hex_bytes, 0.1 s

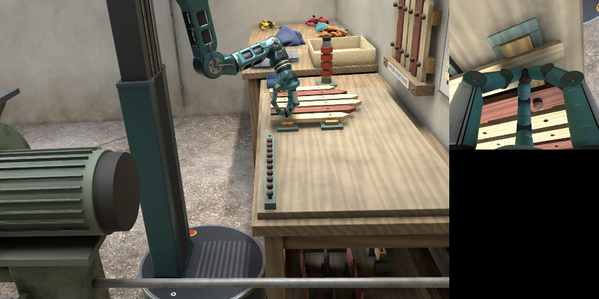R 185 559 1519, 0 100 0, -57 0 82, 12, tips 0 -13 150, 14 8 151, -12 7 150. Base. Camera 1401, -4 42 91, 100 9 0

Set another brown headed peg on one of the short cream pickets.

8008017F3800800800E8580080080080D80A7FD7F480A7FD800800800
